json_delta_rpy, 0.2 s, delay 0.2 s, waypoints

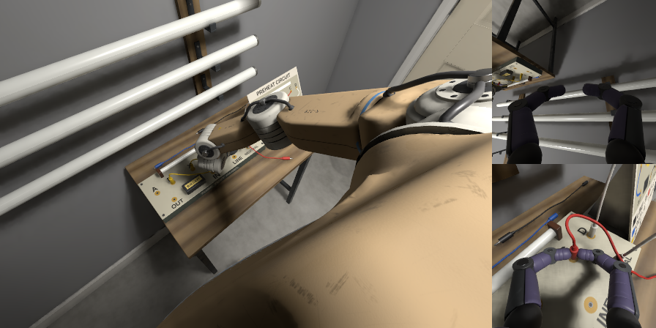R 507 -374 813, 48 -69 -54, -82 -57 1, 6, tips 0 -12 130, 0 11 131. L 343 350 1010, 58 -27 -77, 42 91 0, 24, tips 0 21 130, 0 -20 130. Base. Head -42 56. Camera 68 -45 1445, 41 -38 -83, -67 -74 0

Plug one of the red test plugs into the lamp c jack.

{"right": {"position": {"x": -1.3, "y": 0.6, "z": -10.5}, "rotation": {"roll": 0.2, "pitch": 0.2, "yaw": 0.1}, "grip": 0.00, "thumb": {"thumb_x": 0.0, "thumb_y": 15.8, "thumb_z": -10.9}, "index": {"index_x": 0.0, "index_y": -25.2, "index_z": -18.0}}, "left": {"position": {"x": 0.4, "y": -0.2, "z": -0.1}, "rotation": {"roll": -0.1, "pitch": 0.0, "yaw": 0.1}, "thumb": {"thumb_x": 0.0, "thumb_y": 0.1, "thumb_z": 0.0}, "index": {"index_x": 0.0, "index_y": 0.0, "index_z": 0.8}}, "base": {"forward": 0.0, "left": 0.1, "turn_left": 0.0}, "head": {"pan": 0.1, "tilt": 0.0}}
